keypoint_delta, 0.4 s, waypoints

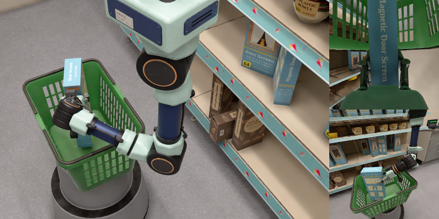R -305 1031 1012, -9 56 83, -99 0 -11, 53. Base. Camera 1525, 0 73 68, 100 1 0

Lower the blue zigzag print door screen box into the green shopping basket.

R500519499490501499509501501 B500500500
